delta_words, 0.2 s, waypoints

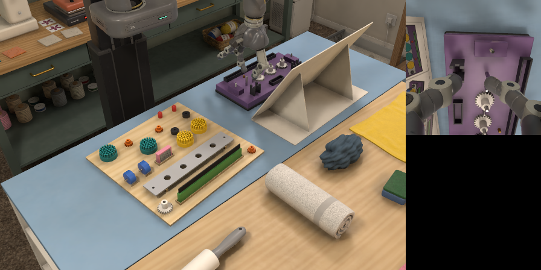R 129 825 1343, -5 100 2, -64 -4 77, 29, tips 0 -27 176, 30 122 159, 0 25 178, -30 122 159. Base. Camera 1808, -3 64 77, 100 4 0

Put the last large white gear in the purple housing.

R left 25 down 1 near 48 tipnear 1 ccw 3 tipleft 1 open 1t500500500i500503497m500499500r500504496 B500500500
